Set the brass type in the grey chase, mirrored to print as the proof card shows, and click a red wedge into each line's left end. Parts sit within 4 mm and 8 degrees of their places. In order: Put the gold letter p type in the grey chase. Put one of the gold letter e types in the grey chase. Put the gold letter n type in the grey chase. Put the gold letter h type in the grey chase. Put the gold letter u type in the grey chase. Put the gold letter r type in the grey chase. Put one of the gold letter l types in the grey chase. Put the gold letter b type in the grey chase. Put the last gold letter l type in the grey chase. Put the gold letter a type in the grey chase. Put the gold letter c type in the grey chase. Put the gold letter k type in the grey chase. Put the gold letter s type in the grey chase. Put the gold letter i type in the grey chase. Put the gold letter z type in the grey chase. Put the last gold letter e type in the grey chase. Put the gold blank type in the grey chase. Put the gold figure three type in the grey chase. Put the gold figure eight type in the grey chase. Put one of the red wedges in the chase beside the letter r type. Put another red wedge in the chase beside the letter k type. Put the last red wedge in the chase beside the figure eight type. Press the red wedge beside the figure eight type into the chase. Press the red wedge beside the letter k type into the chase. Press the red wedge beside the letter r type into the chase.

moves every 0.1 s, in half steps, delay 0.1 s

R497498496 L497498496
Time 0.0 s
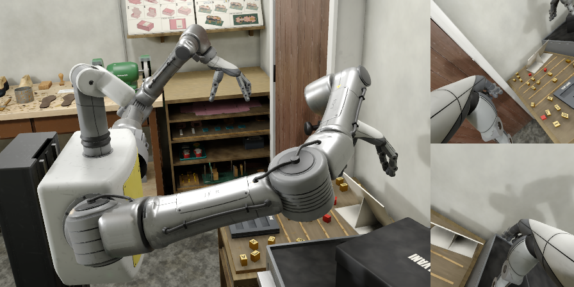C524 R584639511500600500600500504104t509490633i525612635m507613635r489613631e531603428 L503627632500600500400500496104t509510633i525388635m506387635r489387631e417638644

B500500503
B500500511
B500500522
B500500532
L496498501 B500500542
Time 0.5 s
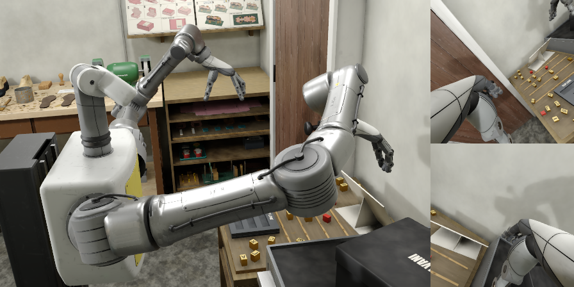C524 R582639521500600500599500510104t509490633i525612635m507613635r489613631e535603435 L494627637500600500401500490104t509510633i525388635m506387635r489387631e407638644

B500500551
R498498498 B500500560
B500500567
B500500572
B500500575
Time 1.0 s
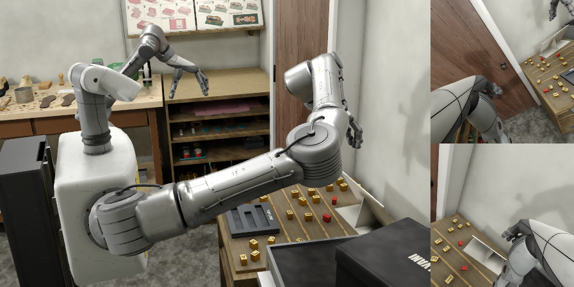C524 R570639560500600500595500533104t509490633i525612635m507613635r489613631e544603464 L458627652500600500405500467104t509510633i525388635m506387635r489387631e372638639

B500500578
B500500579
B500500579
B500500577
B500500573
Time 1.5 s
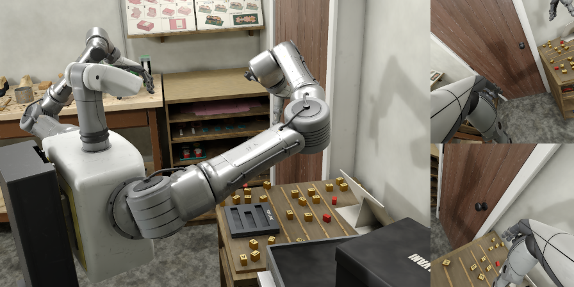C524 R543639603500600500581500559104t509490633i525612635m507613635r489613631e545603504 L408627657500600500419500441104t509510633i525388635m506387635r489387631e330638620

B500500567
B500500560
B500500552
B500500544
B500500534
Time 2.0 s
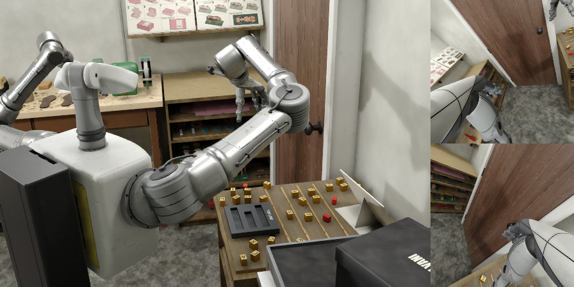C524 R515639628500600500566500575104t509490633i525612635m507613635r489613631e539603532 L372627652500600500434500425104t509510633i525388635m506387635r489387631e303638599

B500500523
B500500512
hold
hold
hold
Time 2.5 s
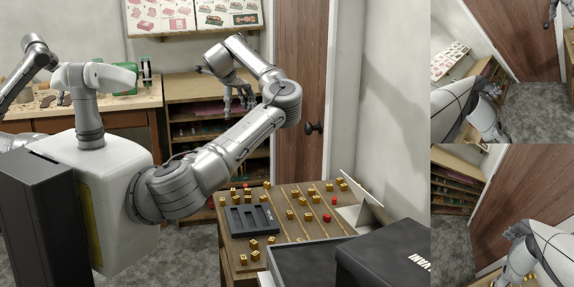C524 R509639632500600500563500578104t509490633i525612635m507613635r489613631e537603537 L365627650500600500437500422104t509510633i525388635m506387635r489387631e299638594

hold
hold
Rm500499500
Ri497500500m499484499r500491501
Ri494500500m498457486r499460495
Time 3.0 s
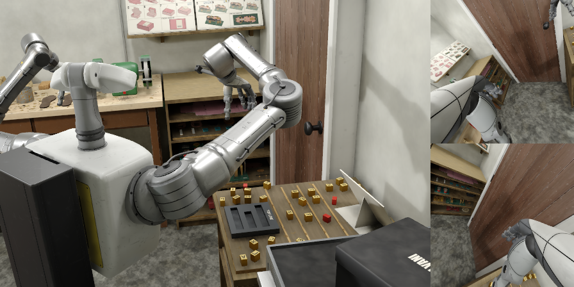C524 R509639632500600500563500578104t509490633i524612635m506609635r489611632e537603537 L365627650500600500437500422104t509510633i525388635m506387635r489387631e299638594

Ri493500499m499441461r500434467
Ri494500499m501454449r500444446
Rm502478461r502472451
Rm501495482r501495474
Rm501499495r501500490
